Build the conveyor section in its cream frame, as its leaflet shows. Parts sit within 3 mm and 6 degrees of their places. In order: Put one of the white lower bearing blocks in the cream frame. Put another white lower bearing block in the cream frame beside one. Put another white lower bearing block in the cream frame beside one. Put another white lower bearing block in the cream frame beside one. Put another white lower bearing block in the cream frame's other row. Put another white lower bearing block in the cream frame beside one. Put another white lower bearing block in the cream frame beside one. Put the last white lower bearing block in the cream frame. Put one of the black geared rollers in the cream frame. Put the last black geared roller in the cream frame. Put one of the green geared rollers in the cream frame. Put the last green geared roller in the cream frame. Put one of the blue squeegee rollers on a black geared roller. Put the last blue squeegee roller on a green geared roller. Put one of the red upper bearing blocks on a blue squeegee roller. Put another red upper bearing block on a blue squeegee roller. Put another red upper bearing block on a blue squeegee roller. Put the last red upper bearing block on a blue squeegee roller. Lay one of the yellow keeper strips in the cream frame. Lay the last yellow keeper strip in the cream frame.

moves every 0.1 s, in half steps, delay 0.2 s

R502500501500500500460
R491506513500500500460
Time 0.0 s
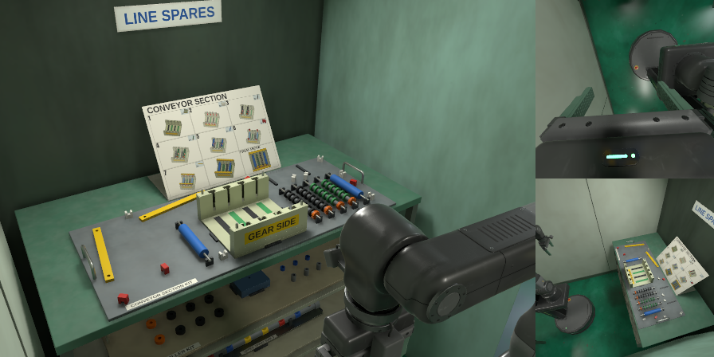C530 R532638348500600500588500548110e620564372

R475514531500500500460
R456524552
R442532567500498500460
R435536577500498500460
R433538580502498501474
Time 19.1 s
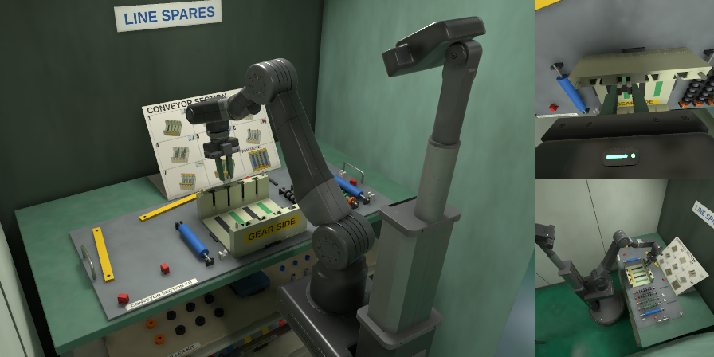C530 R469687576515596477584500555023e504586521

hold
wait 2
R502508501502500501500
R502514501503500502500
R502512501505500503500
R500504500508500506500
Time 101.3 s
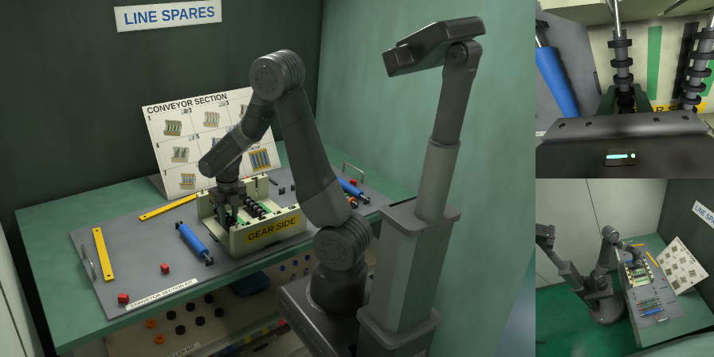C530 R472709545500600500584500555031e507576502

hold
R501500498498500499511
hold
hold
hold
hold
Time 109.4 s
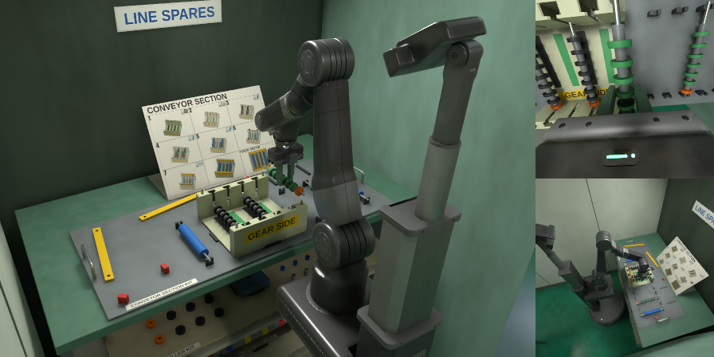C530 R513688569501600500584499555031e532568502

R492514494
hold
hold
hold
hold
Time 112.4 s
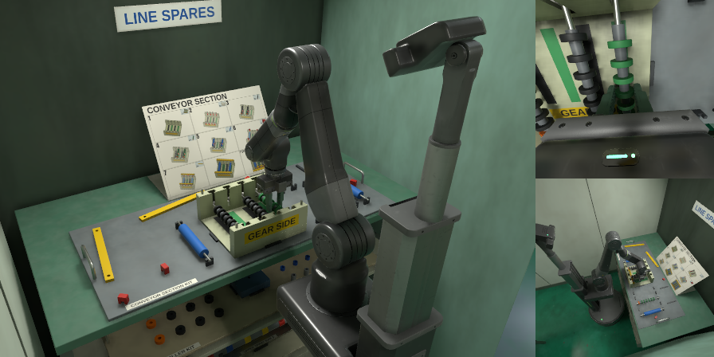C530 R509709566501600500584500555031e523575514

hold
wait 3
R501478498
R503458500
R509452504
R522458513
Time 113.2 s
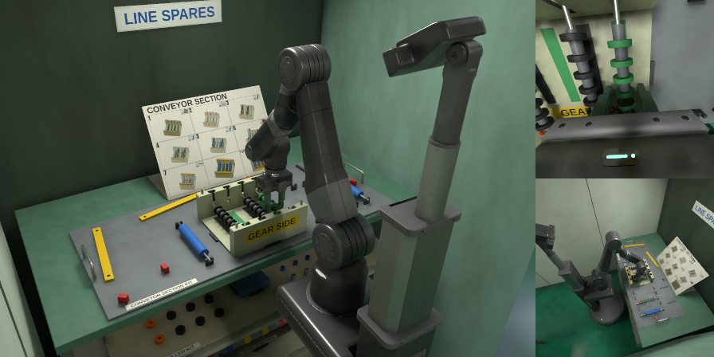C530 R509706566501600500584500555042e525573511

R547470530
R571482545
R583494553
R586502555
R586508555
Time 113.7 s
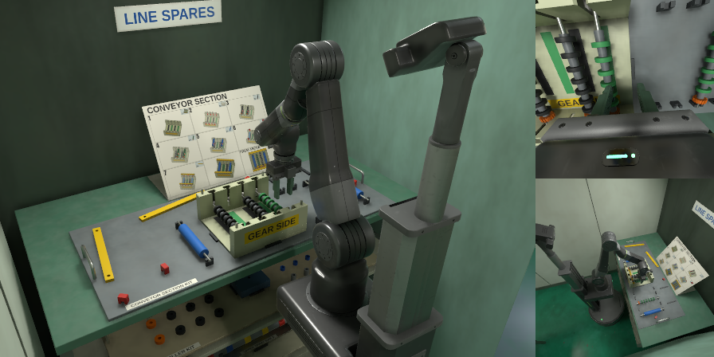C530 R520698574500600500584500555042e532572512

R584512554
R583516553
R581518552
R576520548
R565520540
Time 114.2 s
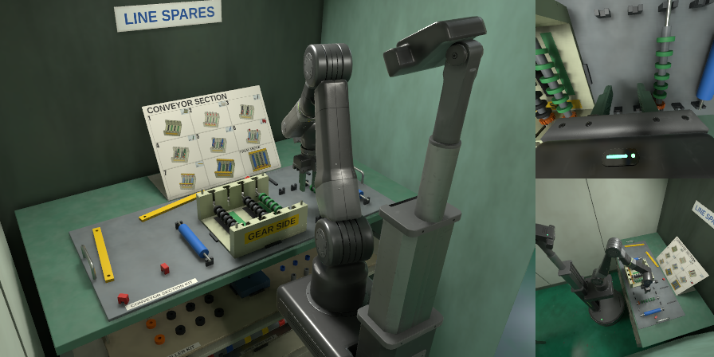C530 R543701588500600499584500555042e540577525

R545518527
R526516516
R513508506
hold
hold
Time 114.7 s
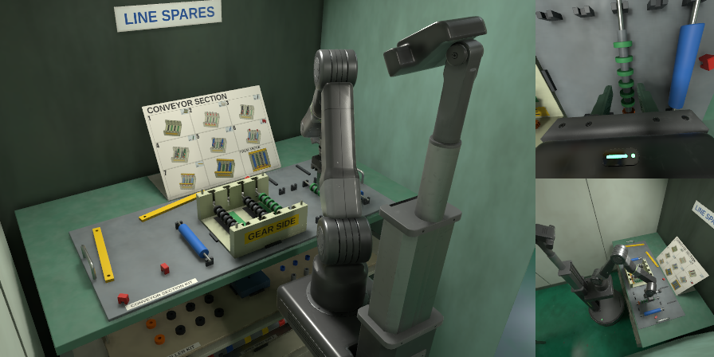C530 R556706597500600500584500555042e545581533

hold
hold
hold
R498498496
hold
hold
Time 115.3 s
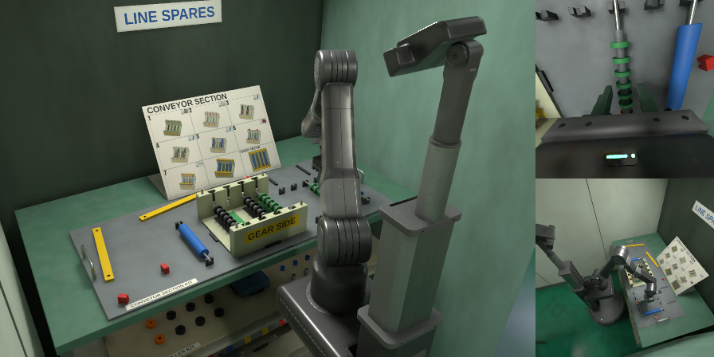C530 R556706597500600500584500555042e545581533

hold
R499508494502500501500
R499520494
R501530496
R501534496
R501530496
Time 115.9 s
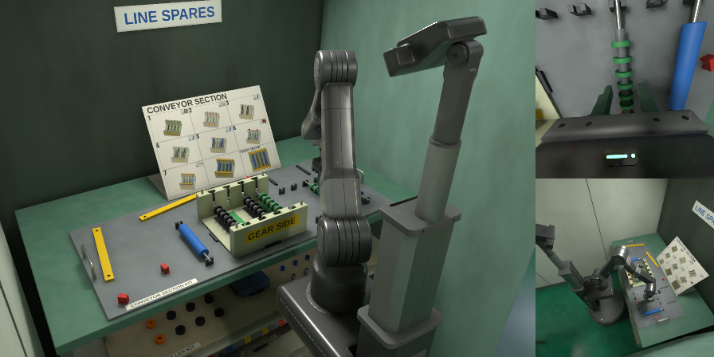C530 R556709596500600500584500555042e544583535

R500524497
R500512497
hold
hold
R500498497500500500460
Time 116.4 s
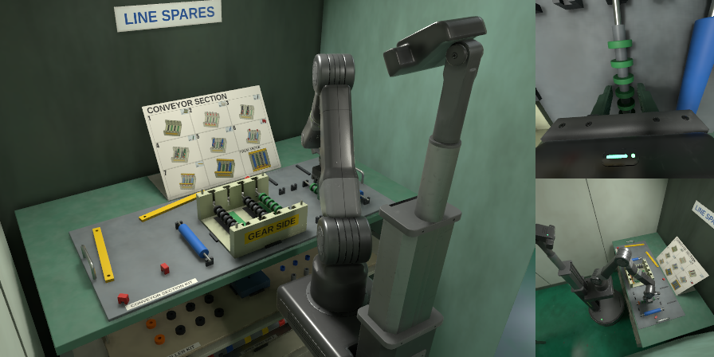C530 R556716596500600500584500555042e544585539

R500498497500500500460
R500498497500500500460
hold
R498498499500500500468
hold
R500494497
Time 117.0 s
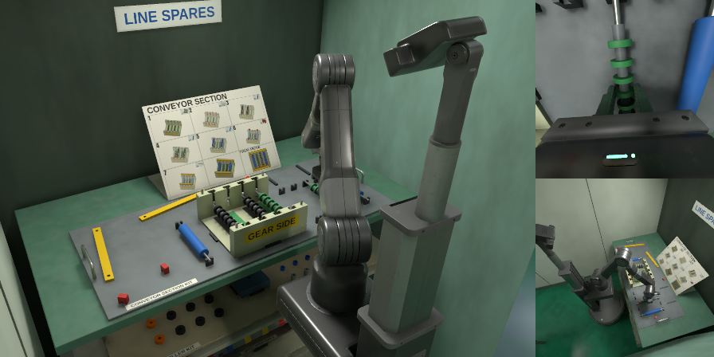C530 R556716596500600500584500555031e544585539

R498474496
R492446494
R475424483
R457414470
R441422459
R428436452
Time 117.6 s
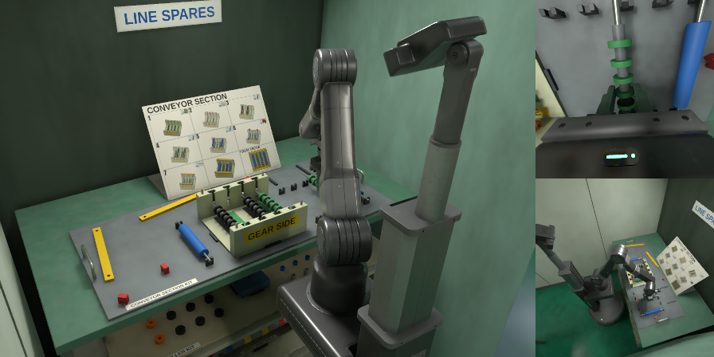C530 R551702593500600500584500555031e543578527

R420452447
R415460443
R414468442
R412474441
R410482440
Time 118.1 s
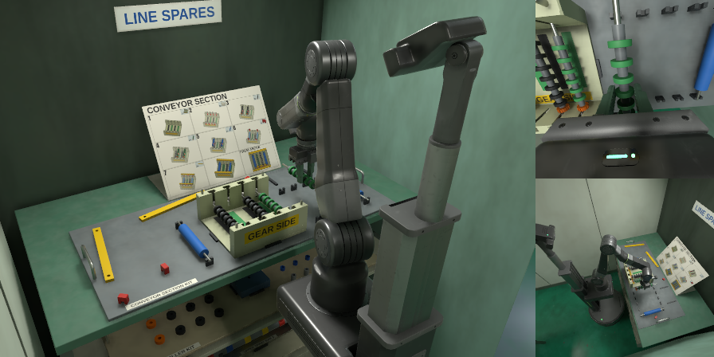C530 R530689579500600500584499555031e537570509

R410486440
R409490441
R409496441
R409500441
R411506443
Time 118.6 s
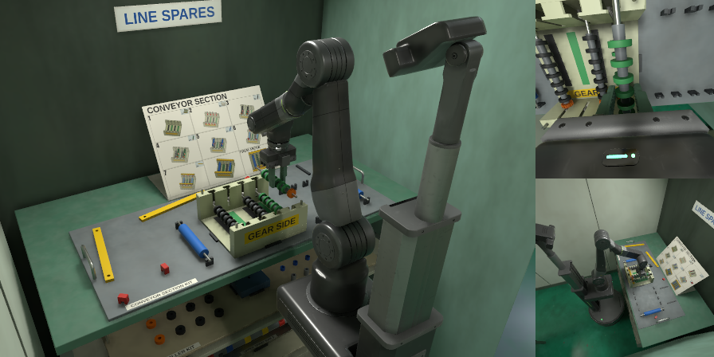C530 R506686564501600500584499555031e532567498

R417514447
R430522453
R451526468
R474524484
R492514494
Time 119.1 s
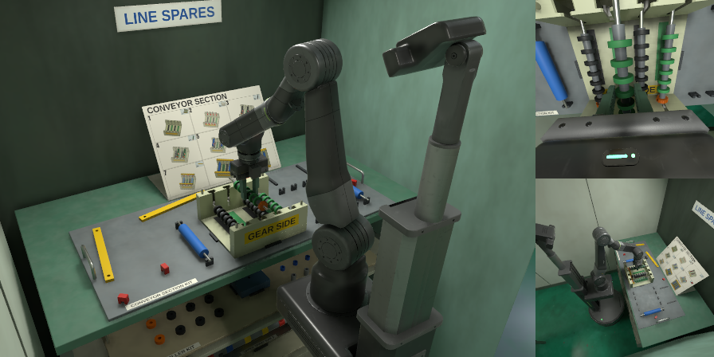C530 R485691551500600500584499555031e525568495

hold
R501498498
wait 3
R502498501
R503498502
hold
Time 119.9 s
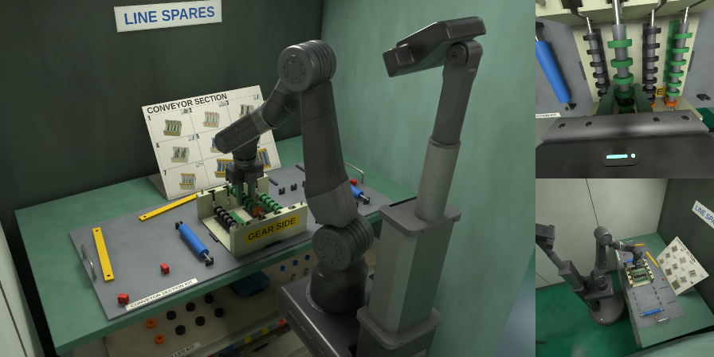C530 R485692550500600500584500555031e523569496

hold
hold
R501506498
R502512497
R502512497
R503512500
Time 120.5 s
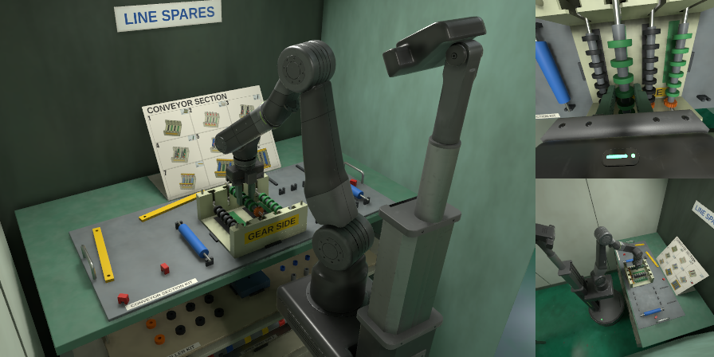C530 R485694550500600500584500555031e522569497

R503516500
R501520498
R501528498
R501534498
R503536500
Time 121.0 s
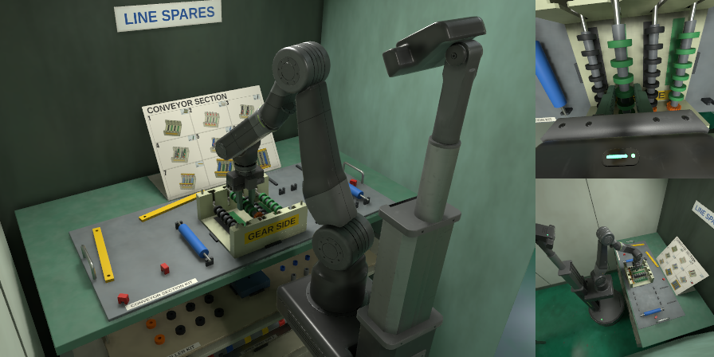C530 R485699550500600500584500555031e519571500

R503532500
R501526498
R501518498
R501512498
R503508500
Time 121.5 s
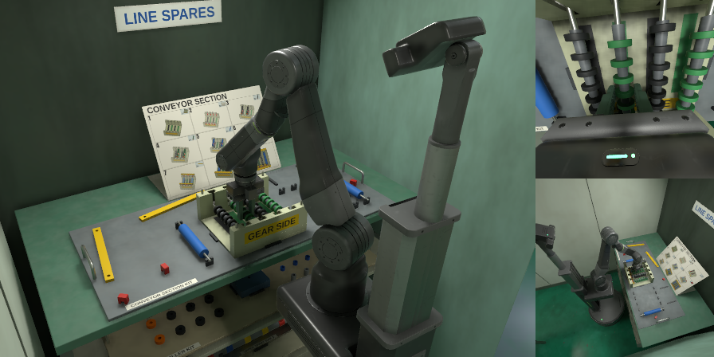C530 R485708550500600500584500555031e514574504

hold
hold
R500502500500500500511
hold
hold
hold
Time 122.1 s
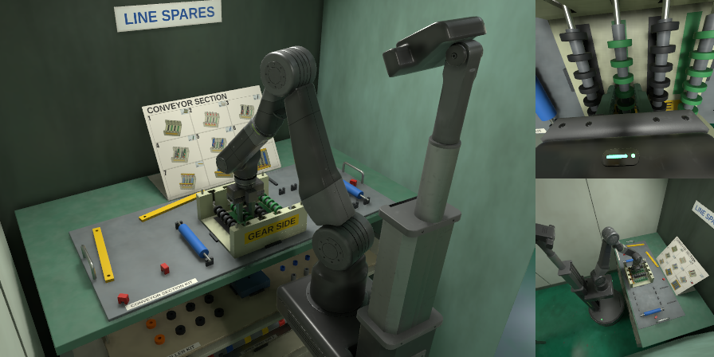C530 R485709550500600500584500555032e513574505

hold
hold
R500472497
R493446493
R472438481
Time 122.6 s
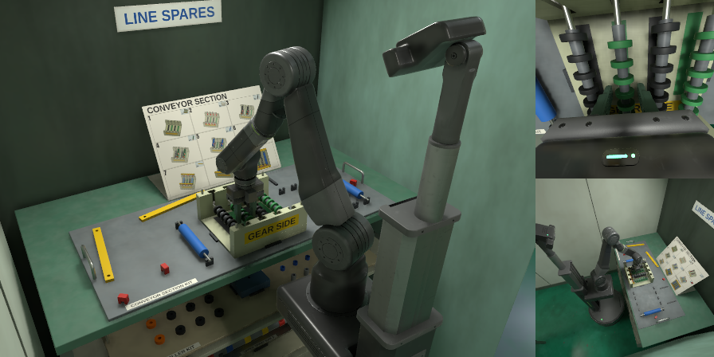C530 R485707550500600500584500555042e514574504

R447448468
R422470455
R407494447
R403512444
R403522447
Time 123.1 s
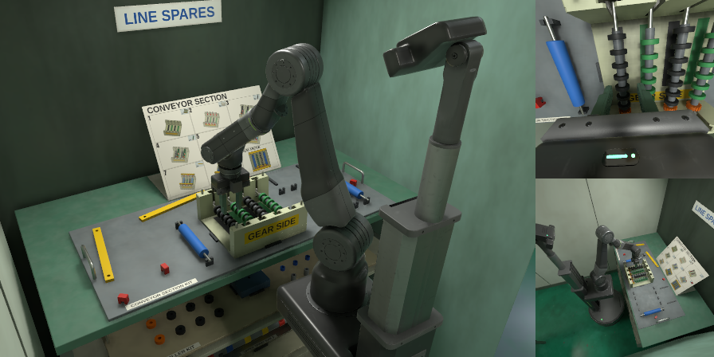C530 R469697541500600500584499555042e514572495

R411530450
R423536456
R447532468
R468524480
R487512491
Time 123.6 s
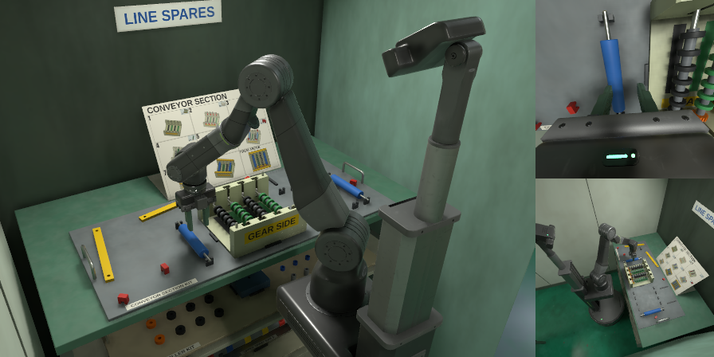C530 R447705529501600500584499555042e498578493

hold
hold
hold
hold
R503510500498500499500
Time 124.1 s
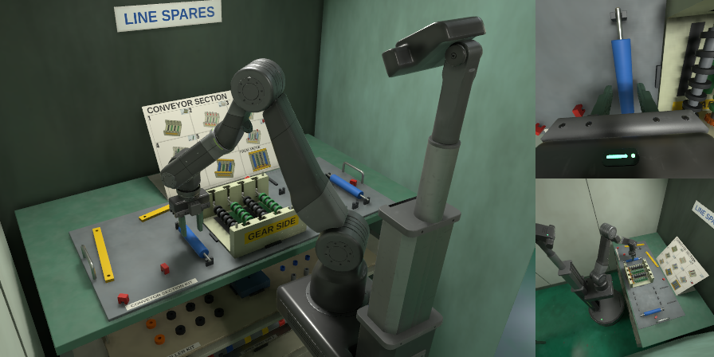C530 R445706528500600500584500555042e496579492

R503522500
R503532500
R504534498
R503530500
R503524500
R503512500
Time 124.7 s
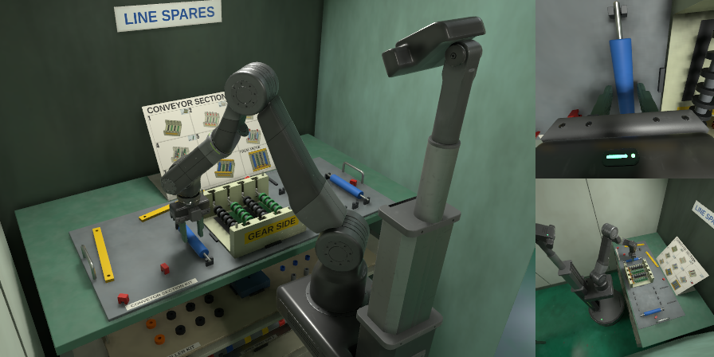C530 R445713528501600499584500555042e491583494

hold
hold
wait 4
R504498501
hold
R503498500
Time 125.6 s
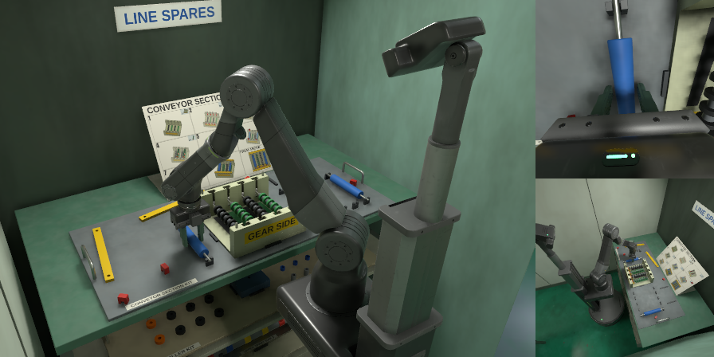C530 R445716528501600499584500555042e490583495

hold
R503498500500500500460
R503498500500500500460
R503498500499500502460
hold
R503500500500500500468
hold
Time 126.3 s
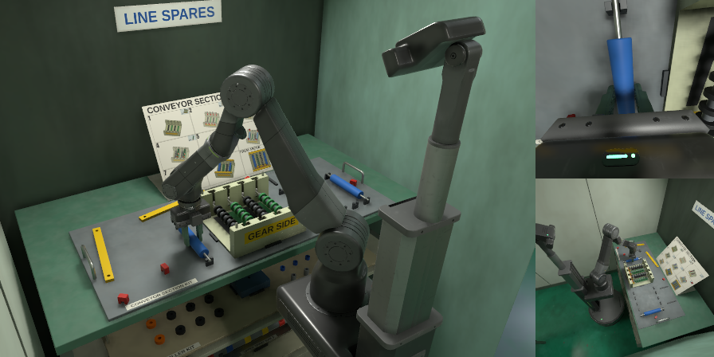C530 R446716528500600499584500555031e490583495

R503494500
R506472502
R513442506
R527416517
R540404526
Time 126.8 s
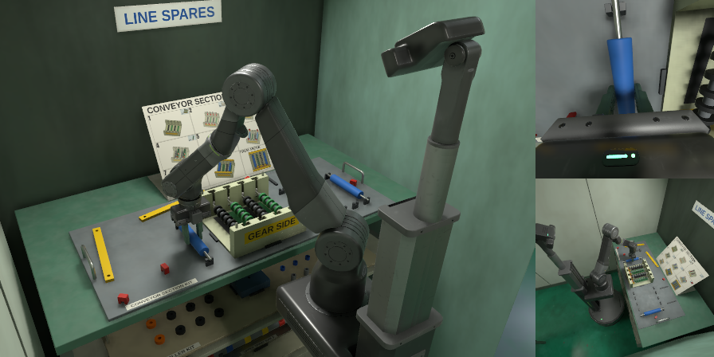C530 R447710528501600499584500555031e494581494

R554406535502500501500
R565416540
R574432544
R576452548
R565486543
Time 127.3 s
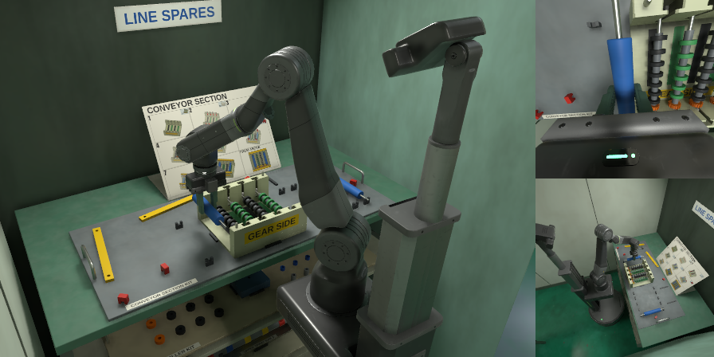C530 R461688538500600500584500555031e515570492

R549518532
R529534518
R513534506
R504520501
hold
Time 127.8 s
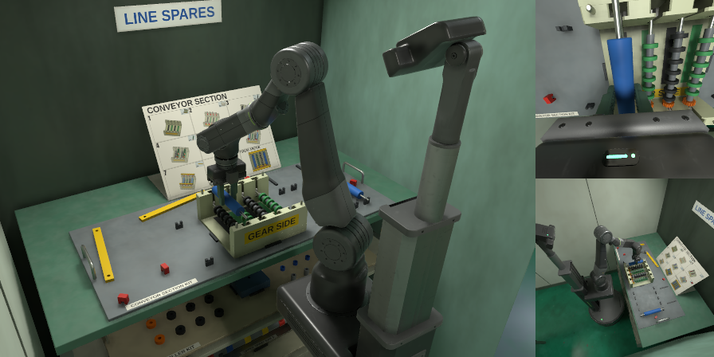C530 R472692545500600499584500555031e518570495

hold
R501504498498500499500
R501510498497500498500
R502512501
R502512501
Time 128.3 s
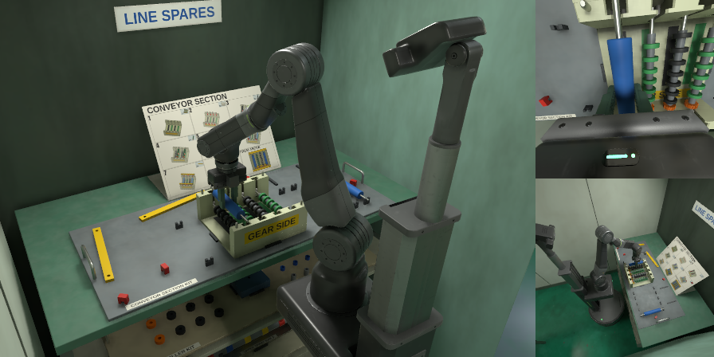C530 R472694545501600498584500555031e516571496

R503514500
R502516497
R501516498
R503518500
R503514500
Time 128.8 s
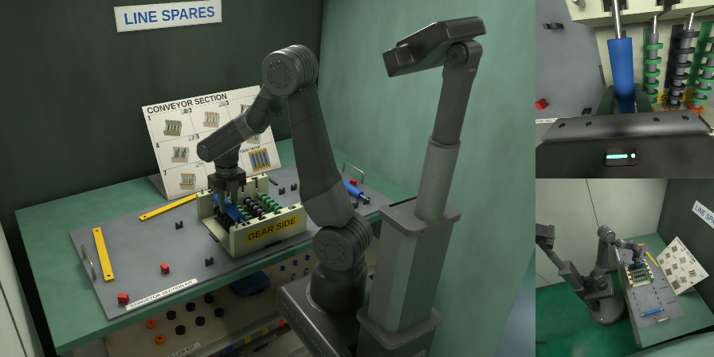C530 R472699545501600498584500555031e513573498

R503510500
hold
R501500498
hold
hold
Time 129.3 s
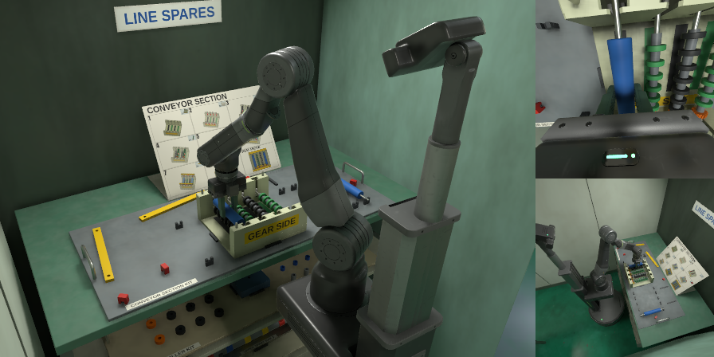C530 R472701545501600498584500555031e512573499

hold
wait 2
R501500498
hold
hold
R503502500498500499511
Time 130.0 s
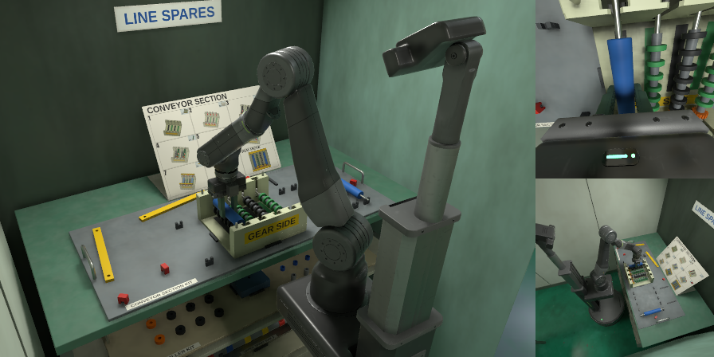C530 R472701545501600499584500555031e512573499

hold
hold
hold
R501500498
hold
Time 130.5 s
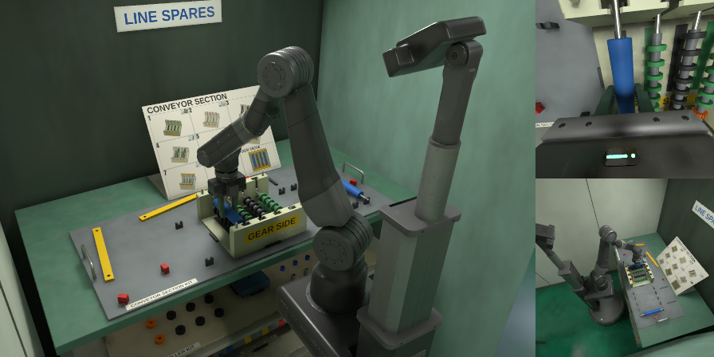C530 R472701545502600498584500555042e511574499

hold
hold
R503474500
R504450501
R519442511
R539450525
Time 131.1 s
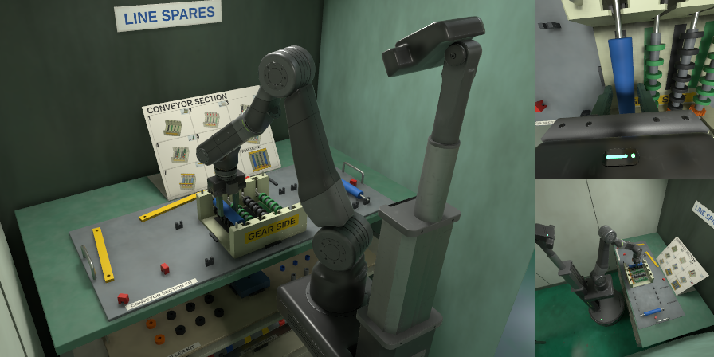C530 R472696545502600498584500555042e514572497

R566464541
R584478554502500501500
R595490559
R596498562
R596504562
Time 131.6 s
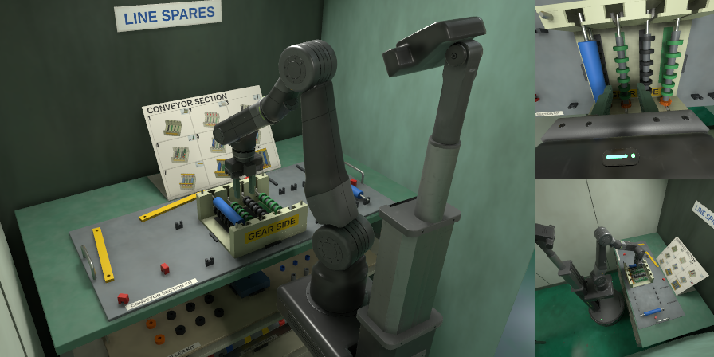C530 R490688557501600498584500555042e525569498

R594508561
R594512561
R594514561
R594514561
R594516561503500500500
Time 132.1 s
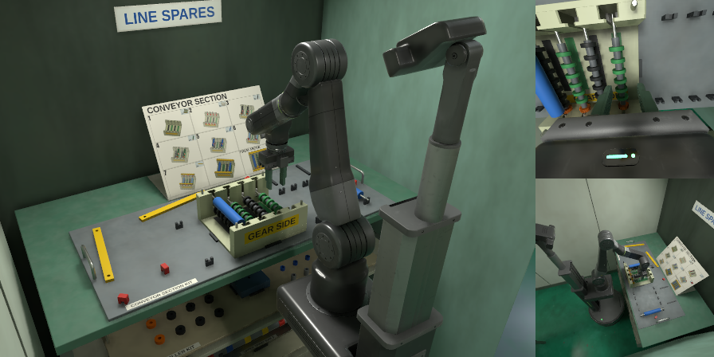C530 R515690573501600498584501555042e532570507

R594518561
R594518561
R594520561
R592520560
R591522559
